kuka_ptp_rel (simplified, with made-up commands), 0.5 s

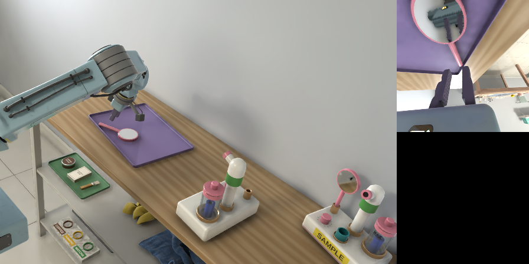R joints 16 65 49 81 -46 63 -98, 633 167 74, -14 32 -94, -93 -38 1, 22. Torso joints 542. Base. Camera -111 -778 818, 67 51 -53, 68 -72 17

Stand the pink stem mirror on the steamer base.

PTP_REL {A1 -1.49, A2 1.72, A3 -0.78, A4 -0.68, A5 -0.25, A6 -1.76, A7 1.15}
